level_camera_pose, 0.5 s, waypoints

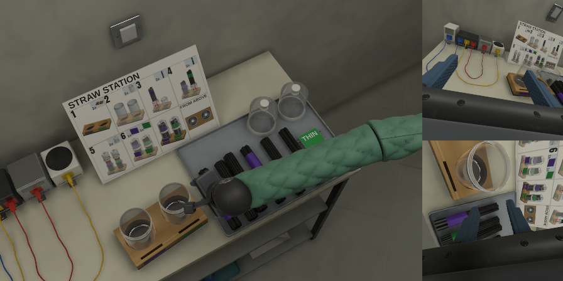R -49 1215 508, -39 82 41, -51 -57 65, 45. L -314 1162 113, -42 12 90, 90 -8 43, 110. Base. Camera 1407, -1 88 48, 100 2 0
R488804377461582541449443565045 L422790278458512590590492543110 B500500500

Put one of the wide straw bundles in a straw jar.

R498818377467583545409460507045 L422791278458512590590492543110
